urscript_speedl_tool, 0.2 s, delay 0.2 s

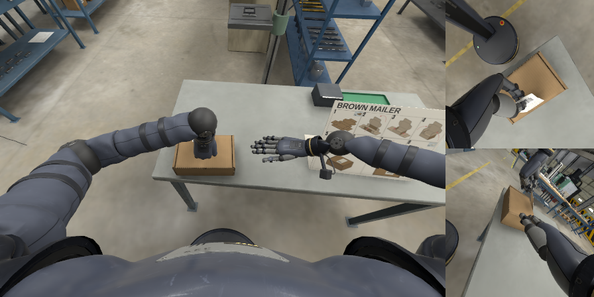R 206 592 303, -14 99 5, -93 -15 34, 30, tips 56 104 75, 27 143 97, 5 154 102, -18 145 98, -40 123 85. L -77 538 358, -3 65 76, 6 -75 65, 0, tips 16 -40 124, 24 -51 125, 7 -51 124, -10 -43 56, -22 -41 51. Base. Head 0 59. Camera 1503, 0 85 52, 100 0 0

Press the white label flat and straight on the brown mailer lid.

speedl(in_tool([0.000, 0.000, 0.000, 0.00, 0.00, 0.00]), a=5) # right
rq_move(174) # right
set_thumb([0.000, 0.000, 0.000]) # right
set_index([0.000, 0.000, 0.000]) # right
set_middle([0.000, 0.000, 0.000]) # right
set_ring([0.000, 0.000, 0.000]) # right
set_little([0.000, 0.000, 0.000]) # right
speedl(in_tool([-0.003, -0.025, 0.012, 0.00, 0.00, 0.00]), a=5) # left
rq_move(255) # left
set_thumb([0.000, 0.000, 0.000]) # left
set_index([0.000, 0.000, 0.000]) # left
set_middle([0.000, 0.000, 0.000]) # left
set_ring([0.000, 0.000, 0.000]) # left
set_little([0.000, 0.000, 0.000]) # left
set_base([0.000, 0.000, 0.00])
set_head([0.00, 0.00])
